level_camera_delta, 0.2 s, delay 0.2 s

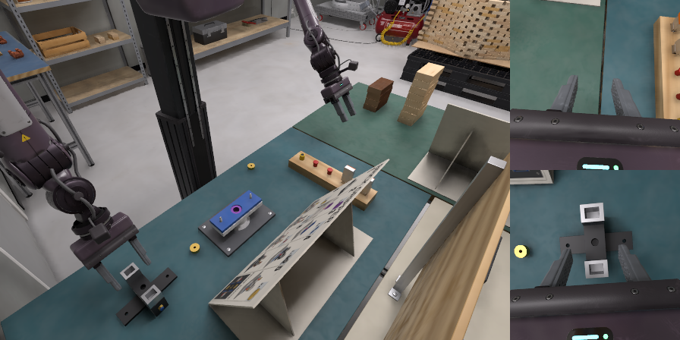R -278 564 284, 34 90 -28, -64 0 -77, 62. L 318 518 828, 46 77 -45, -69 0 -72, 46. Base. Camera 1455, -1 68 73, 100 2 0

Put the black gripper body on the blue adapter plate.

R514538488 L501500499 B500500500
